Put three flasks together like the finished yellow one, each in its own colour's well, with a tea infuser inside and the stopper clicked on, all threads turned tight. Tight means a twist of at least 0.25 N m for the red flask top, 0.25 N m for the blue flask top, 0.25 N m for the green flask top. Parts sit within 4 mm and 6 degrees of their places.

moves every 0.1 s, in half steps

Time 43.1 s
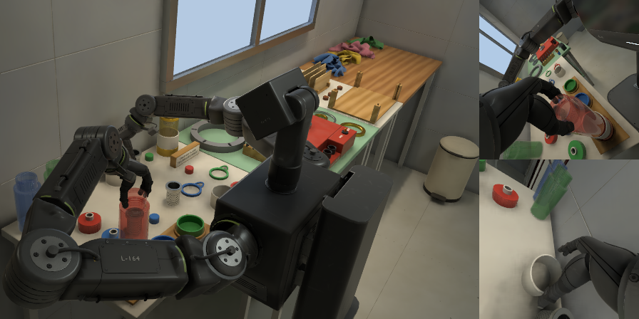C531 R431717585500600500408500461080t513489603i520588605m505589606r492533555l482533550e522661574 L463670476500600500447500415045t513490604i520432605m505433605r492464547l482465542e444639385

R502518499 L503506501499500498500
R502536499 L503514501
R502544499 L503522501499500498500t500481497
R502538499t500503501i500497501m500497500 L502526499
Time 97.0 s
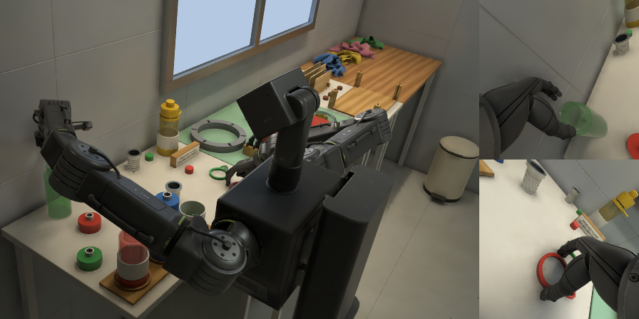C531 R531733590500600500407500537069t513499604i520580606m505582605r492534555l482533550e617653565 L400688537500600500547500412060t513497605i520425605m505424605r491466555l482468550e441638449

Rt500506500i500489500m500488500
Rt500504500i500499500m500500501
Rt500513500i499497500m500498500r500500499l500500498
R501498497t501521500i499494501m500495500r500500497
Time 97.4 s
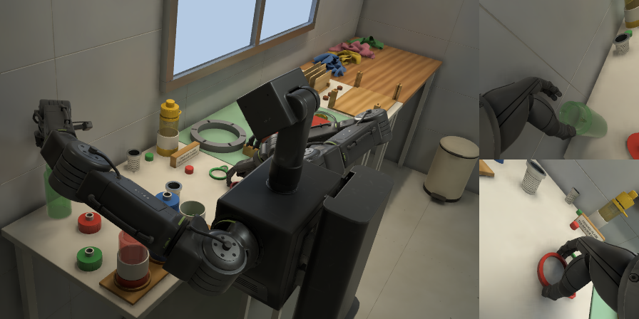C531 R531733590499600500407500537062t513503604i520577605m505578605r492534554l482533549e617653565 L400688537500600500547500412060t513497605i520425605m505424605r491466555l482468550e441638449

R498484495500498500500t501521500i499492501m500493500l501500498
R488464488502494499500t501521498i499488500m500490499r500500498l501500498e505500496
R468438473502486499500t501519498i499487500m500489499r500500498e500502500
R445420454500476500500r500500498l500500498e490508511
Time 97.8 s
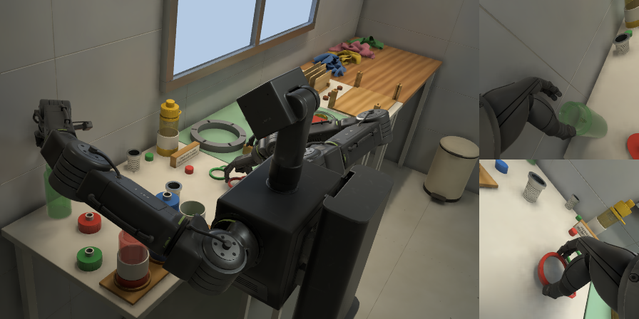C531 R528726587500600501405500533061t513504604i520577605m505578605r492534551l483533547e618653565 L400688537500600500547500412060t513497605i520425605m505424605r491466555l482468550e441638449

R427414438500468500500t501520498r500500498l500500498
R418416429500464500500
R416422424500460500500i499489500r500500498l500500498
R416426419498458501500
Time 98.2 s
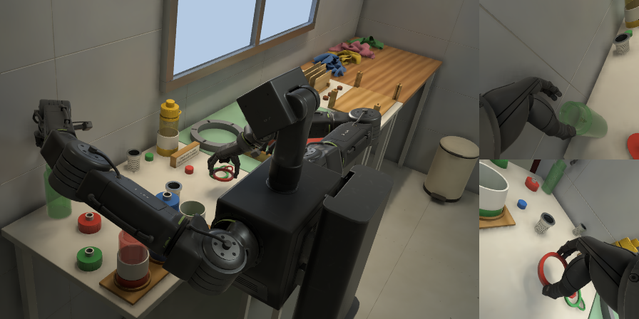C531 R513712575500600501401500511061t513504604i520577605m505578605r492533549l482533545e612656570 L399688537500600500547500412060t513497605i520425605m505424605r491466555l482468550e441638449

R418430414498458501500
R419432411500458500500r499501499l500501499
R422434408500456500500
R423436405500456500500
